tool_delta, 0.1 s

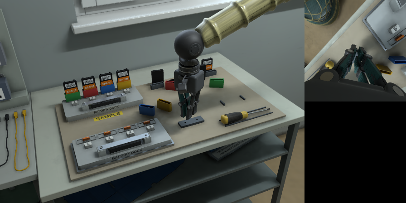R 91 576 840, 1 100 0, -79 1 62, 8. Base. Camera 667, -3 54 84, 100 5 0

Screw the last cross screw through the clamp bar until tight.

R520509496499501466492
